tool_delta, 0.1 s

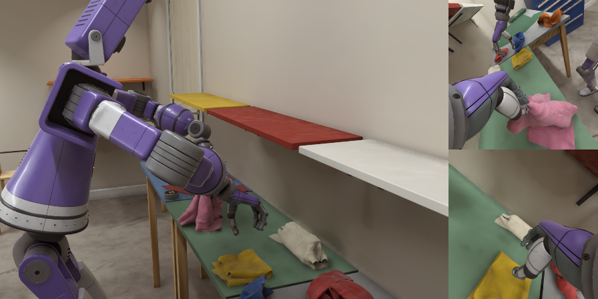R 54 492 1177, 9 99 4, 89 -10 45, 51, tips 16 14 124, 21 79 125, 4 80 125, -12 80 122. L -72 479 1487, -3 100 6, -42 -7 91, 0, tips 15 -41 122, 21 -55 125, 4 -55 124, -13 -51 121. Base. Camera 605, 0 22 98, 100 2 0

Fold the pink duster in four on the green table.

R500500500500500500499t500500500i500499500 L493500515501500501501t501494498i500505498m500501500r500499500 B500500500
